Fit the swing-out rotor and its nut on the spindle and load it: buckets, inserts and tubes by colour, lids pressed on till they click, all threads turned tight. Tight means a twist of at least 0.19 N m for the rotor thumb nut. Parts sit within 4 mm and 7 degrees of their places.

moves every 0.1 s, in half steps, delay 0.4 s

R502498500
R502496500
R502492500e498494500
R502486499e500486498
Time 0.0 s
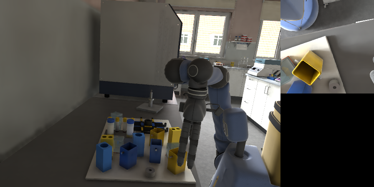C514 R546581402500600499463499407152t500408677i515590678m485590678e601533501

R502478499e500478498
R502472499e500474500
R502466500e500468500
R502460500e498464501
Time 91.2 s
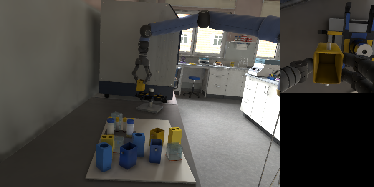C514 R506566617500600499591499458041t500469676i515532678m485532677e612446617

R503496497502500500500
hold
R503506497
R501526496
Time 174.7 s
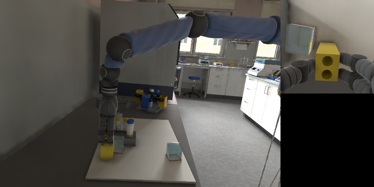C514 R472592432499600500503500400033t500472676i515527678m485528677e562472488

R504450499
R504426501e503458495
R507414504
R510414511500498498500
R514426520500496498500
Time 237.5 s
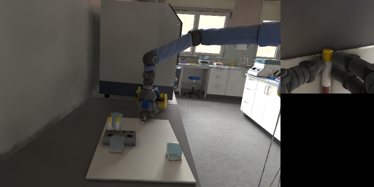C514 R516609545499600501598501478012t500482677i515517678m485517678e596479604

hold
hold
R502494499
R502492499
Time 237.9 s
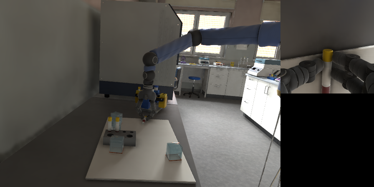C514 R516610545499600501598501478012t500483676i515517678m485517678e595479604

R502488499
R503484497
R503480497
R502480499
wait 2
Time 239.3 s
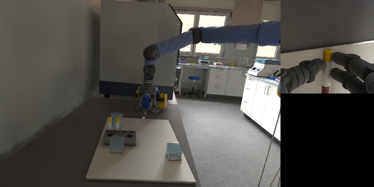C514 R515597543499600500599501485012t500483676i515517678m485517678e596473605

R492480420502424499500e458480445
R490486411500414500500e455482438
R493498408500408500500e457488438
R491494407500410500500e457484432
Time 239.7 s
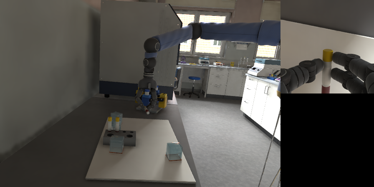C514 R514588531499600500596501527012t500483676i515517678m485517678e591466598

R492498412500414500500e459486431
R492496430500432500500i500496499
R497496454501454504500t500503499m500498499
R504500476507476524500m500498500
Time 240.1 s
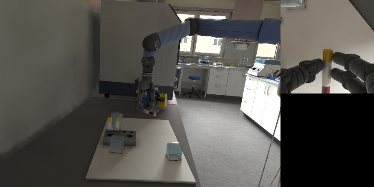C514 R511587512500600500559500581011t500483676i515517678m485516678e581462584

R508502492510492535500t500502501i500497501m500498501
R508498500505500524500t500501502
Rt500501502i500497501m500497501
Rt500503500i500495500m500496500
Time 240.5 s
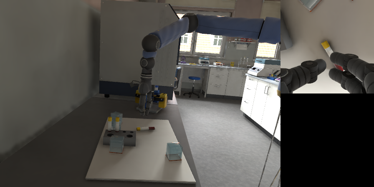C514 R510587501497600501526500596004t500487675i515514677m485514677e577459577

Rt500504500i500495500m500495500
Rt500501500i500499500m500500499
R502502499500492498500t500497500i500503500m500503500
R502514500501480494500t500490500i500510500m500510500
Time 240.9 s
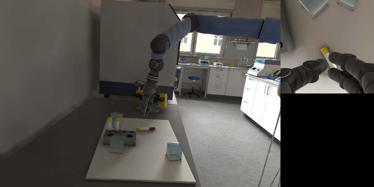C514 R510588501483598504525500597000t500489677i515511678m485511678e579459580

R502522500500472492500t500485500i500515500m500514501
R500522500500470490500t500487500i500513500m500512500
R500522498500470490500m500508500
R500522498500472492500i500504500
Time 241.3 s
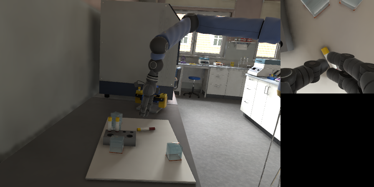C514 R510589501485599503518500598002t500487676i515511678m485512678e579459579

R502522500502472492500
R500522500502470492500t500499500
R500522498500470490500
R500522500500472490500
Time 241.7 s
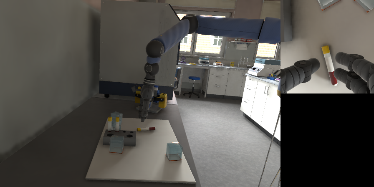C514 R510595501492600501496499600026t500475676i515524678m485524678e577461577

R500524498499480494500
R502526499500492498500
R502528499
R502526499
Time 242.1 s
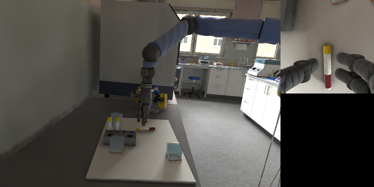C514 R510600502498600500477500597028t500474677i515524678m485524678e576463574

R502518499
R502510499
R502506499
R502504499
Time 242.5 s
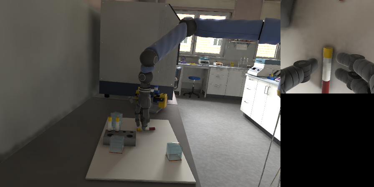C514 R510606502500600500471500596028t500474677i515524678m485525678e574466571

hold
hold
Rt500505500i500495500m500496500
hold
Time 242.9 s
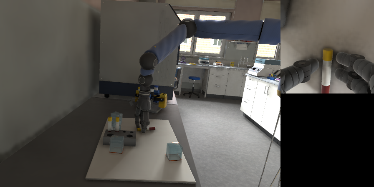C514 R510609502500600500471500596028t500474677i515524678m485525678e574468571

Rt500505500i500495500m500496500
Rt500505500i500495500m500496500
Rt500505500i500495500m500496500
Rt500505500i500495500m500496500
Rt500505500i500498500m500496500
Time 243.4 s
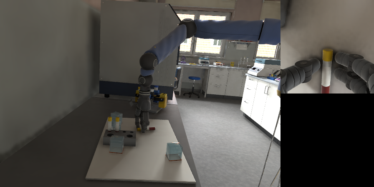C514 R510609502500600500471500596020t500478677i515521678m485521678e574468571

Rt500499500i500500499m500499500
Rt500503498i500496498m500498499
Rt500505498i500494498m500497499
Rt500506498i500495499m500497499
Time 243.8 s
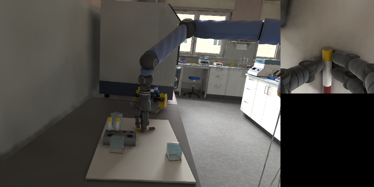C514 R510609502500600500471500596012t500482677i515517679m485518678e574468571

hold
hold
R502496500
R502496507500502500500
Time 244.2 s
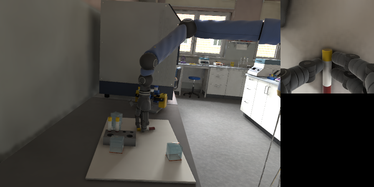C514 R510609502500600500471500596011t500483677i515516678m485517678e574468571

R501496515500504500500
R499496522500504500500
R499494531500506500500e507498514
R497494536500508500500
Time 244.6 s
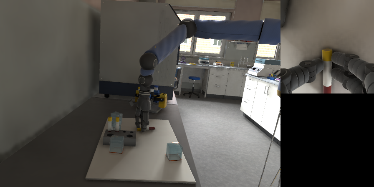C514 R510609503500600500471500596011t500483677i515516678m485517678e574468571

R496496542500510500500
R497496549500510500500
R495496554500512500500
R495496556500512500500
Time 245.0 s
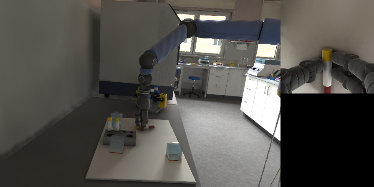C514 R509609508500600500475500597011t500483677i515516678m485517678e575468574

R495496556502512500500
R494496558501512502500
R494496558500514502500
R496496559500514500500
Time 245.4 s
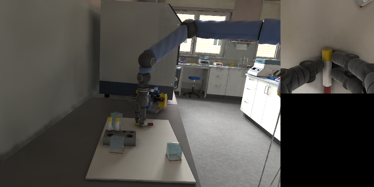C514 R508609519501600500483500599011t500483677i515516678m485517678e579468580

R496496552502512500500
R496496550502510500500
R498496545500508500500
R496496540500508500500
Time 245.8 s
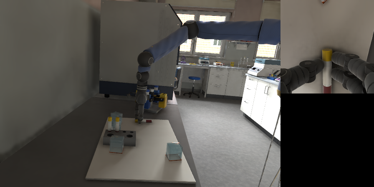C514 R506609534500600500494500600011t500483677i515516678m485517678e584468589

R498498533500508500500
R500498525502506500500e501502502
R501496515502504500500e498498500
R500494508
